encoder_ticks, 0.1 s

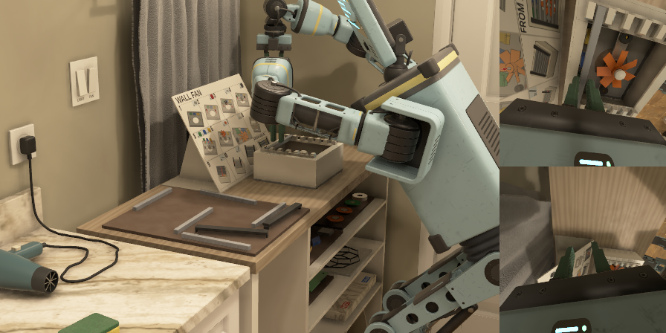R joints 156 29 -102 59 -68 107 -77, 611 -265 266, 1 0 -100, -96 -29 -1, 32. L joints 135 10 -87 86 102 -96 -17, 499 -14 112, -1 0 -100, -100 7 1, 15. Torso joints 303. Base. Camera -333 2147 706, 38 -88 -28, -92 -39 0
3818,2376,885,2715,1271,3263,1171,32,3590,2157,1058,3032,3206,961,1860,15,303,0,0,2048

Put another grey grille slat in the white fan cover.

3818,2375,885,2715,1271,3263,1172,32,3607,2181,1074,3041,3222,942,1898,24,303,0,0,2048
